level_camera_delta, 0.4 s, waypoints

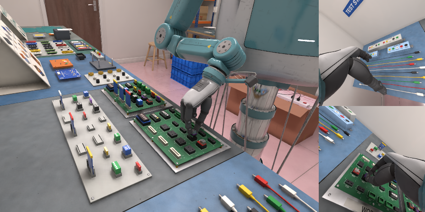R 108 312 469, 0 100 -9, -88 -5 -47, 0, tips 16 36 124, 16 56 126, 7 45 63. L 304 49 205, 0 100 0, 40 0 92, 96, tips 15 12 123, 21 -106 124, 4 -106 125. Base. Camera 356, 3 47 88, 100 -5 0

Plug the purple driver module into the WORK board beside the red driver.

R500507500t501510497i502490497m500500500 L500500500 B500500500
